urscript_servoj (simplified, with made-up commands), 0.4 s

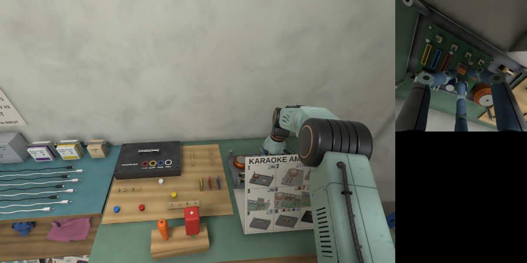R joints 11 57 61 1 57 -104, 626 -131 76, -1 -1 -100, -5 100 -1, 25, tips 0 -19 146, 19 12 146, -18 10 146. Torso joints 301. Base. Camera 55 209 762, 75 -1 -66, -2 -100 0
servoj([0.1973, 0.9920, 1.0643, 0.0114, 0.9951, -1.8237])
rq_move(210)
set_thumb([0.000, -0.019, 0.146])
set_index([0.019, 0.012, 0.146])
set_middle([-0.018, 0.010, 0.146])
set_torso([0.301])
set_base([0.000, 0.000, 0.0000])

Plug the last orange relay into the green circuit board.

servoj([0.1736, 0.9478, 1.1019, 0.0089, 1.0005, -1.8370])
rq_move(175)
set_thumb([0.000, -0.031, 0.146])
set_index([0.027, 0.015, 0.146])
set_middle([-0.027, 0.015, 0.146])
set_base([0.000, 0.000, -0.0002])
